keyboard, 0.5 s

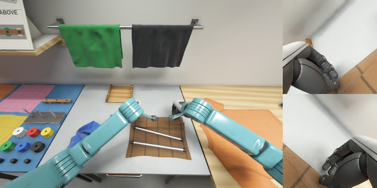R 182 500 337, 0 100 2, 1 -2 100, 10, tips 15 34 124, 21 60 125, 4 59 125. L -19 501 339, 0 100 3, -1 3 -100, 3, tips 15 -38 123, 21 -55 124, 4 -58 125. Base. Head 0 45. Camera 1289, 0 71 71, 100 0 0

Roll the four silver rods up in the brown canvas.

R> d1 w8 x1 L> r1 w7 z10 thumb 0 5 1 index 0 -3 1 middle 0 -1 1
